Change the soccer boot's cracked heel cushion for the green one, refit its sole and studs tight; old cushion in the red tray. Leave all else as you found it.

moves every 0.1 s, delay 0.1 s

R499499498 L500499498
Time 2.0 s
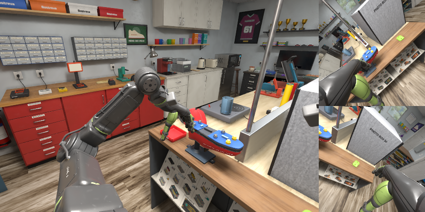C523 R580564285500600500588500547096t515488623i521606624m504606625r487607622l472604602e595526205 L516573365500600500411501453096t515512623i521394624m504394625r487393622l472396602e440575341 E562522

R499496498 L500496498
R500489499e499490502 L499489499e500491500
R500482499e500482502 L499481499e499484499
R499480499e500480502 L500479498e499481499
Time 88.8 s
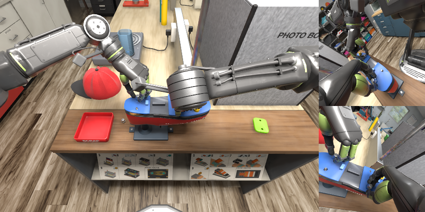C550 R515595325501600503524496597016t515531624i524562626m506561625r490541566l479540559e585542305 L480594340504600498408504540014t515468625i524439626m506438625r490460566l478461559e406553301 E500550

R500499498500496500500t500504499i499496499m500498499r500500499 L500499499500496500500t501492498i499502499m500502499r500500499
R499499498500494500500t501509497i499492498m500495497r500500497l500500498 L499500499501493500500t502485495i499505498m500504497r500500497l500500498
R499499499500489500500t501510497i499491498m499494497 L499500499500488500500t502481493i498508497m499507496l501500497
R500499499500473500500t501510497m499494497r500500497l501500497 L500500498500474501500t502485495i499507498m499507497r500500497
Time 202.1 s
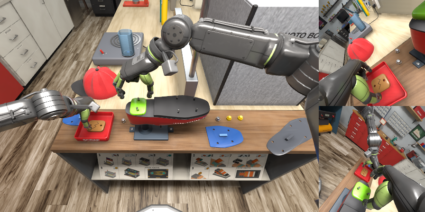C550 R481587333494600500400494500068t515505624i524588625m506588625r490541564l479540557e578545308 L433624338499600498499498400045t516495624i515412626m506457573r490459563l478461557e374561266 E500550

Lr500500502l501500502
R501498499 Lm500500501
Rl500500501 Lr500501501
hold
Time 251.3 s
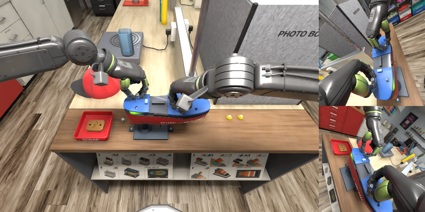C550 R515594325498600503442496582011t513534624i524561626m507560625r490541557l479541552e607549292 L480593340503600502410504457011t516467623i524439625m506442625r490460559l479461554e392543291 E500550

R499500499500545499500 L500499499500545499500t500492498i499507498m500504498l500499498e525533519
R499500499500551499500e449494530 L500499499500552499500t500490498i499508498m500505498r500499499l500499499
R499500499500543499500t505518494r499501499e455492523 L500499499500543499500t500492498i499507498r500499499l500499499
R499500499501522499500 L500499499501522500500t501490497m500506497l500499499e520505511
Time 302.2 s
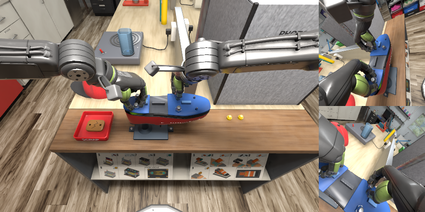C550 R515594340500600499497501600014t515532624i524561626m506560625r490541561l478540556e592530299 L480593329499600500420499440013t515468624i524438626m507441625r490459561l478460556e392529287 E500550

R500499498500537500500 L501500497499537500500e500536510
R499499498499535500500e466491510 L500500497499536500500i499505499e504542512
R499499498499522500500 L500500497499524499500
R500499498500508500500 Li499504499
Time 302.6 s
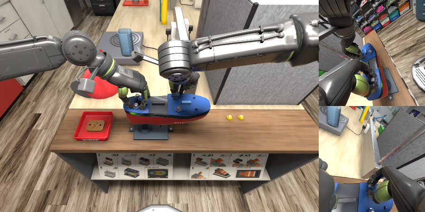C551 R515594340499600499546501589014t515532624i524561626m506561626r490541561l478540556e578528304 L480593329499600501401499487013t515468624i524439626m507441625r490459561l478460556e392542290 E500550

hold
hold
R499499497502499498500m500497499 L499500497499499498500i499503499
R499499497504498497500t500501500i500499500m500499500 L499499497499497496500t500499500i500501500m500501500
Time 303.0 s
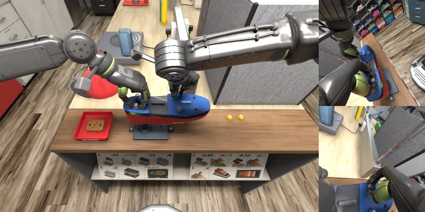C551 R515594340499600499549501587014t515532624i524561626m506561626r490541561l478540556e576527305 L480593329500600501400500490013t515469624i524439626m507441625r490459561l478460556e392544290 E500550

R499498497503493498500t500499500i500501500m500501500 L499498497499493497500t500501500i500499500m500499500
R500496498502486500500t500496500i500503500m500503500 L499497497499487499500t500503500i500497500m500497500
R501496498501477500500t500495500i500504500m500504500 L500497497499477500500t500506500i500495500m500495500e495486493
R501496499500469500500t500497500 L501497497500468501500t500503500i500494499m500494499r500500502l500500502
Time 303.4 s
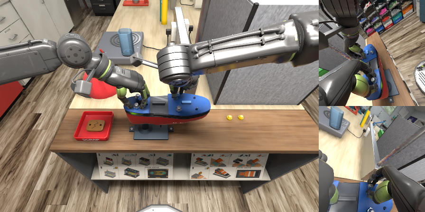C550 R515593340501600504535496594019t515530624i524563626m506564626r490541561l478540556e578526304 L480593329504600501403504476018t515470624i524436626m507438626r490459561l478460556e390544288 E500550

R502497499500466500500i500502500m500501499e532503487 L501497498500464501500i500497499m500495499l500501502
R502498499500465500500i500502499m500501499r500500501l500500501 L501498498500464500500i500500499m500498500r500500502l501501503e505482500
R502499500500465500500r500500502l500500502 L501499499499464500500r500500502l500500502
R502500500500465500500i500501500r500499503l501499503e528506485 L501499499500463501500l501500502
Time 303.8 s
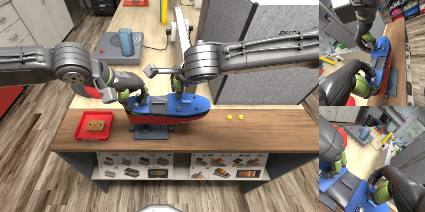C550 R515593340500600504485496599023t515528624i524566625m506566625r490541562l478540556e591527299 L480592329503600503428504431025t515473624i524433625m507433625r490459564l479461558e389536286 E500550

R501499499500465501500r500499503e523500485 L501499499500463501500
R501499499500465501500 L501499499500464500500r500501501
R501500500500465500500l500500501 L501499499500464500500
R501501500500466500500 L501500499500465501500
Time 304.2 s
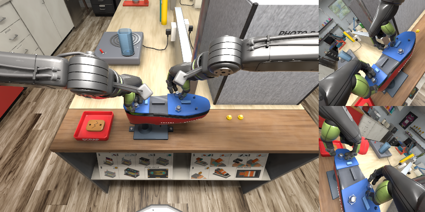C550 R515593340498600502438497578024t515528624i524567626m506566625r491540565l479539559e601529293 L480592329501600503474503404024t515473624i524433625m507433625r490459565l479461560e396533292 E500550

R500500500501467500500 L501500499500466501500e535492520
R500500500501467500500r499500501e504527504 L501501499500466501500
R500500499500467500500e501542508 L501500499500466501500
R501501499500464500500e493548512 L501500499500463501500e538494515
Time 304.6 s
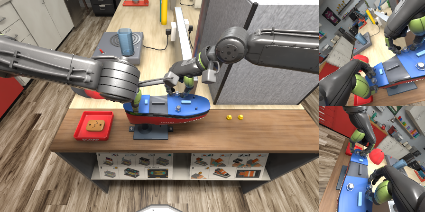C550 R515593341497600501408496539024t515528624i524567626m506566625r490540566l479539560e604536293 L481592329499600504525504403024t515473624i524433625m507433625r490460566l479461560e410530300 E500550

R500501500500457499500t500499500e480546517 L501501499500456501500e547479510
R499501499500457500500 L500501499500457501500e549467502
R499500498500472501500 L499499499501473500500
R499498499501489500500 L499499499501489500500
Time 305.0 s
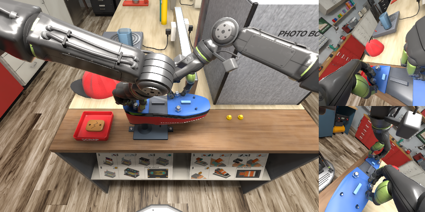C550 R515594340496600499401496488024t515527624i524567626m506566625r490540566l479539560e597553299 L481593328497600502571504430024t514473624i524433625m507433625r490460566l479461560e429521304 E500550

hold
R499499499
hold
hold
hold
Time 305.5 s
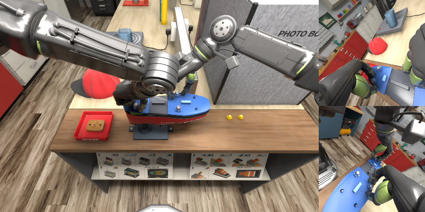C550 R515594341496600499403496478025t515527624i524567626m506566625r490540566l479539560e595554300 L481593328497600503577504437024t515473624i524433625m507433625r490460566l479461560e431520304 E500550

R499499499500501500500t500501500i500497500m500498500 L499499499500501500500t500497500i500502500m500503500
R499499499t500504500i500494500m500495500 L499499499500502500500t500495500i500504500m500505500
R499500499500502500500 Lt500495500i500504500m500505500
Rt500504500i499494500m500495500 L500499499500502500500t500495500i500504500m500506500
R500499499500502500500t500503500i499494500m500495500 L500499499500503500500t500500499i500504500m500506500
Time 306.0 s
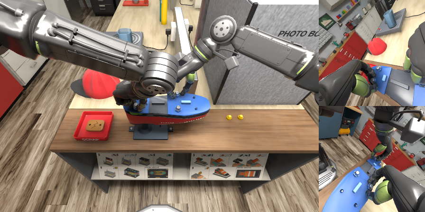C550 R515594341496600499402496479019t515529624i524563626m506563625r490540566l479539560e595554300 L481593329497600503576504435018t515470625i524436625m507437626r490460566l479461560e431520304 E500550

R500499499500504500500t500503500i500499499m500495500 L499499499500504500500i500504500m500501499e498497498
R500499499500507500500i499497498m500499499 L499499499500507499500t501496499i499501500m500502499e495496497
R500499499500512500500t501509498i499494498m500497498r500500498l500500498 L500499498500512499500t501488497i499502499m499504498r500500499l500500498
R500499499501525499500t502514495i498491497m500494496r500500497 L499499499500524500500t502482495i499505498m499507497r500500497
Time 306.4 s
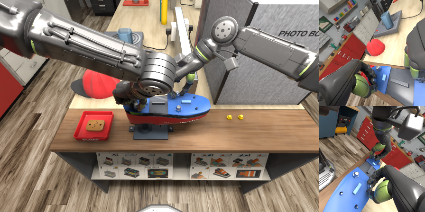C550 R515594341496600499401496484014t515531624i524560626m506560626r490540566l479539560e597553299 L481593329497600503573504432015t515470624i524439625m507440625r490460566l479461560e430519303 E500550

R500499499501536500500t502511496i499493498m500494497l501500497e519473486 L499500499500537500500t501487497m500506498l501500497
R500499498501540501500t502511496i498491497m500493497r500500497e516459486 L498499499500541499500t500487497i499506498r500500497
R499498498500538501500t502513496i498490497m500492497r500500497l501501498 L498499499500539499500t499489497m500505498r500500497l501500497
R499498498500536500500t502515496i498489497l501500498e501474495 L498499499500536499500t499488496
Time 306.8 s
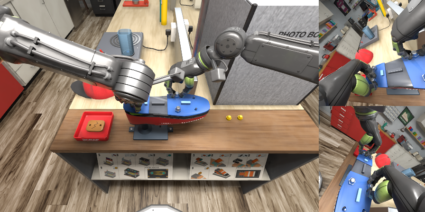C550 R515595341497600501405496532012t515533624i524560626m506560625r490540563l479539557e604544294 L481593329499600503532504405011t516466624i524439625m506441625r490460563l479461557e418519300 E500550

R500498498500535500500t503516495m499491497r500500497l500500498e494475499 L499499499500535499500t499486495i498507498m500506497r500500497l500500498
R499499498500535500500l500500498 L499499499500536499500t499485495m500507497l500500498
R499499498500536500500m499491496r500501497l500500498 L499499499500537499500t499484495i498508498r500499497l500500498e468508480
R499498498500537500500 L499500499500537499500t498485495i499508497l500499498e475502481
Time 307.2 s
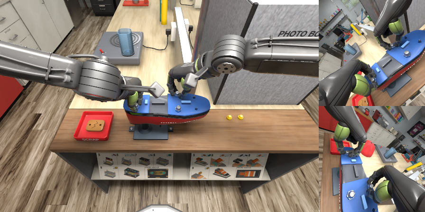C550 R515594340497600503430496571012t514533624i524560626m506559625r490540560l479540555e603534293 L481593329500600503485503401011t516466624i524439625m506441625r490460560l479461554e402523292 E500550

R499498498500535500500m500492496r500501498l500501498 L499500499500535499500i499509497
R499498498500532500500e475492514 L499500499500533500500r499499499l500499499
R499499498500531500500 L499499499500531500500l500499499
R499499498500530499500t503516495r500501499l500501499 L500499499500530499500
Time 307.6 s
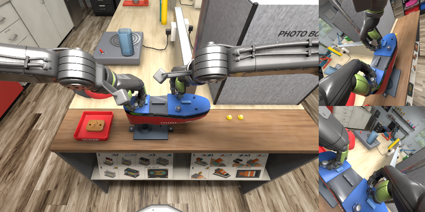C550 R515594340498600504480496598011t515533624i524559626m506559625r490541557l478541552e595531298 L480593329502600502432503427010t516465624i524439625m506441625r490459557l479460552e393524286 E500550

R498498498500531499500 L500499499500531499500r500499499l500499499e491529503
R498499498499531500500e467496512 L501499499500532499500t498488496i498507498m500507497e493542509
R498499498499531500500r500502499 L500499499500532499500t498490497i499506498m500505498r500499499e497545510
R499498498500527499500 L501499499501529499500r500499499e503537511
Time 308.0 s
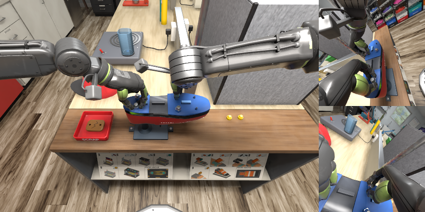C550 R515594340500600504525496597011t515533624i524559626m506559625r490542556l478542551e583529303 L480593329503600501407504464011t516466624i524439625m506441625r490458556l478458551e390534287 E500550

R499498498500516499500 L501499499501517500500t498490497
Li498505498
L501499498500501500500
hold
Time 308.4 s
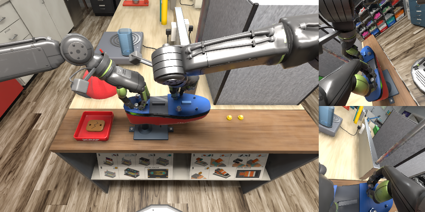C550 R515594340502600504549496587012t515533624i524559626m506559625r490543556l478542551e576529305 L481593329504600500401504490011t515466624i525439625m506441625r490457556l478458551e391543289 E500550

hold
R499499498t503510497i498493498m500495498 L500499499500499500500t499493498i500504499m500504499
R499499498499498500500t501502500i500498500m500499500 L500499498500497500500t500498500i500501500m500501500
R499497498499493500500t500498500i500502500m500501500 L500498498500493500500t500502500i500499500m500499500
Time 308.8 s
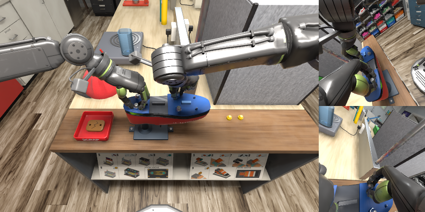C550 R515594340502600504549496587012t515533624i524559626m506559625r490543556l478542551e575529306 L480593329504600500401504490012t515466624i524439625m506440626r490457556l478458551e391543289 E500550

R499496498500486500500t500496500i500503500m500503500 L500497498500487501500t500504500i499496500m500497500
R499496498500477500500t500495499i500507499m500506499r500499501l500500501 L500497498500478501500t500506500i500495500m500494500r500500501l500500501e496483493
R501497498500471500500t500496500i499506499m500506499r500498504l501498503 L500496498501470500500i500495500m500494499r500501504l500502504
R502497498500468500500t500498500m500505499l500499503 L500496498501467500500i500499500m500496499r500503505l500501503
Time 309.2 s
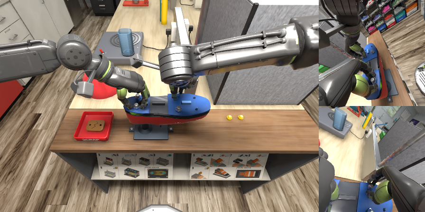C550 R514594340502600504535496593018t515530624i524562626m506563626r490543556l478542551e581528304 L480593329503600500403503476017t515469624i524436625m506438626r490457556l478458551e390539287 E500550

R502498499500466501500i500501500m500501500r500499507l501498505e533504486 L501498498499465501500t500501500m500499500r500502506l501502505e503492500
R502499500499464501500i500499500r500499505l500499503 L502499499499463501500r500501503l501500503
R502499500500463500500r500500504 L502499500500461500500m500501500r500500502l500500503
R502500500500463500500r500500502l500500502e523502485 L501498500501461500500r500500502l500500502
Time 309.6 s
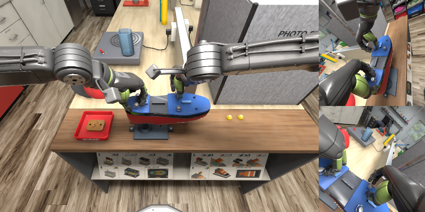C550 R515593340499600503480497598025t515527624i524567625m506567625r490541563l478539556e594530298 L480592329502600502432503427025t514473625i524434625m506433626r490460562l478460556e390534287 E500550

R501500499500464500500r500500502 L501499499501463500500
R501500499500465500500 L501499499500464501500r500500502
R501500500500465500500l501500502 L501500499500463501500r500500502l501500501
R501500501500466501500 L501501499500464501500
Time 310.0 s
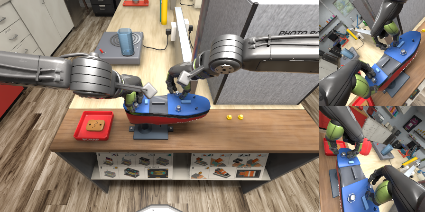C550 R515593340498600502432497573025t515527624i524566625m506567625r490541565l478539558e602532293 L480592329501600504481504402024t514473625i524434625m506434625r490460564l478460558e399531294 E500550

R501500501501466501500e503528504 L501501500500465500500
R500501499501466500500e499541508 L501500500500466500500
R500501499500462499500e489546513 L501501499499461501500e541489514
R500502499500455499500e476544518 L501502498499454501500l500501501e551472508
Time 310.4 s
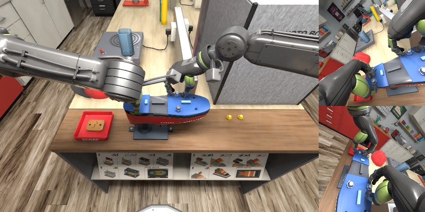C550 R515594341496600501405496532025t515527624i524566625m506567625r490541566l479539560e604543294 L481592329499600504533504406024t514473625i524434625m506434625r490460566l479460559e414530302 E500550

R500501499500459500500 L500500499500459501500e547468501
R499499499500476501500 L500498500501477501500t501499500e527478498
R499499499501492500500t500500501 L499499500501492500500
L499499500t505497499
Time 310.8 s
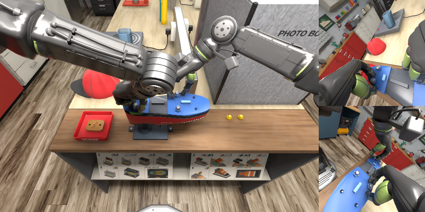C550 R515594341496600498402495480024t515527624i524566625m506567625r490541566l479539560e595555300 L481593328496600502576504435026t511475625i524434625m506434625r490460566l479461560e431519304 E500550

Lt506496499
hold
Lt506495499
Rt500506500i500495500m500496500 Lt504498500i500504500m500505500
L500499501500501499500t503498500
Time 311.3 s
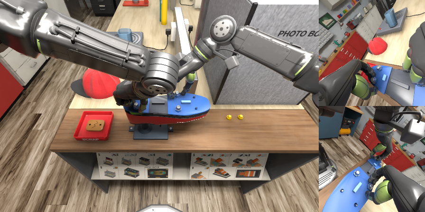C550 R515594341496600499402496479024t515527625i524566625m506567625r490541566l479539560e595555301 L481593328496600503577504437026t512475624i524434625m506434625r490460566l479461560e432519304 E500550

R499500499500501500500t500506499i500495500m500496500 L500499502500502499500i500505500m500505500
R499500499500502500500t500506499i500499500m500496500 Li500505500m500505500
R499500499500502500500t500501500m500496501 L500499501500502499500i500505500m500505500
R499500499500503500500m500498500 L500499501500503499500i500500499m500505500
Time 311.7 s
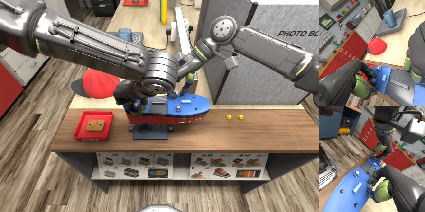C550 R515594341496600499402496480015t515532625i524562626m506562625r490541566l479539560e595555300 L481593329497600502576504435022t511477625i524439626m506440626r490460566l479461560e432519304 E500550

R500500499500505500500t501507498i499495499m500498499l500500499 L500499500500506499500t504493499i499502499m500502499l500500499e497497498
R500500499500508500500t501514496i499493498m500496497r500500497l500500497 L501499500500509499500t504487497i499505498m500504497r500500498l500499498
R500500499500517500500t502519493i499491497m500493496 L500499500500518499500t504481496i499508498m500506496r500500497l501500497
R500500499500530500500r500500497l501500497e520490487 L499499500500531499500t504480495i499509497m499508496r500500497l501499497
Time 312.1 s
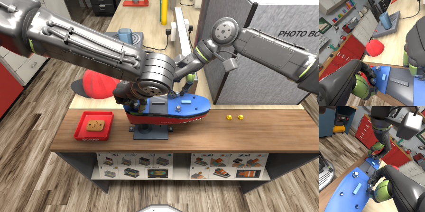C550 R515594341497600499400497491013t514533624i524561625m506561625r490541564l479539558e597554299 L481593329497600502569504428019t512475624i524440625m506442625r490460565l479461559e430518303 E500550

R500500498501539500500t503517494i498491497m499492497r500500497l501501498 L500499500500541499500i499509498r500500497e463498488
R499499497501541500500l501501498 L500498499501543498500t505484496i498509497m500507497r500500497l501500498
R499499498500540501500t504516495r500500497l500500498 L500498499501542498500i498510497m500506498r500500497l500500498
R499499498500539501500e503500498 L500499499500541499500i498511496r500500497l500500498
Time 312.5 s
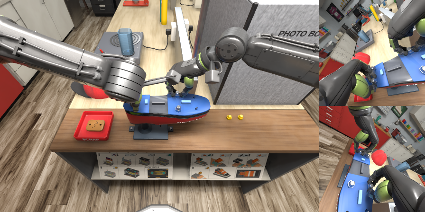C550 R515594341498600502411497545012t514534624i524560625m505561625r491540561l479540555e604548294 L480593329499600504518504402010t513468623i524441625m506445624r490460561l479461555e416518299 E500550

R499499498500540501500r499500497l500500498 L501499499500541499500t502486496i498512496m500506498r500499497l500500498e461509480
R499499498500542500500 L501499498500542499500t502487496m500505498l500499498
R499499498500542500500 L500499498500543499500t501490498i498510497m500503499r500499498l500499498e472505480
R499499499500538500500t505517494r500501499l500501498 L500499497499538499500t502488497i498511496m500504498
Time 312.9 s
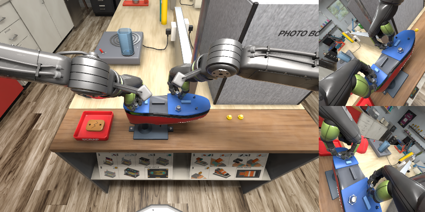C550 R515594340498600503452497588012t513534624i524560625m505560625r490540558l479540553e603547295 L480593330501600503458503409009t513468624i524441626m506446624r490459558l479460553e399522290 E500550

R499499499500533500500 L500499497500533499500t502487497i498512496m500505498r499499499l500499499
R499499499500530500500 L500500497500530499500t502487496i497513495m500506497l500499499
R499499499500529499500r500501499l500501499 L500499498500529499500t502485496i497514495m500508497r499499499
R499499499500530499500 L500499498499530499500i497515495r500498499e491529504
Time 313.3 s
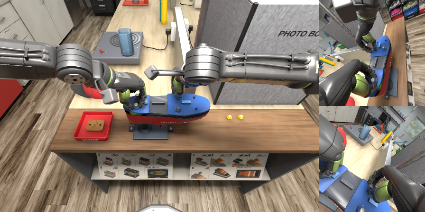C550 R515594340499600504498496600012t514534624i524560625m505560625r490541557l478541551e594546301 L480593330503600503420504440009t513468624i524441626m506445625r490458557l478458551e393523285 E500550

R499500499500532499500 L500499498499532499500e491544508
R499500499499532500500r500502499e468490512 L500499497499533500500e499546512
R500499499499527500500e473482508 L500499497500528500500e503537511
R500499499500515499500 L499499497499515500500
